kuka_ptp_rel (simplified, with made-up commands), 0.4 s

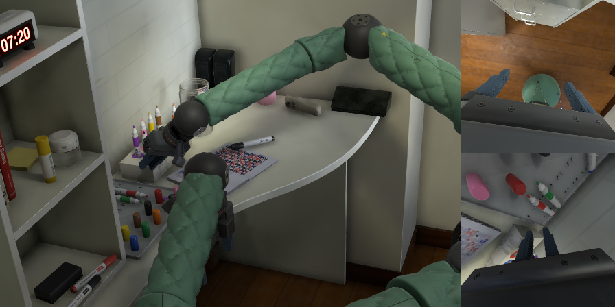R joints 105 35 -113 92 62 -50 -74, 994 -148 837, 68 8 -73, 38 81 44, 21. L joints 88 53 -79 126 94 -98 74, 613 188 865, 0 0 -100, 0 -100 0, 110. Torso joints 462. Base. Camera 9 1191 1768, 42 -77 -49, -89 -45 -7

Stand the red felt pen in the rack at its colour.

R: PTP_REL {A1 1.95, A2 -5.91, A3 -5.27, A4 -3.85, A5 3.88, A6 1.35, A7 -27.98}
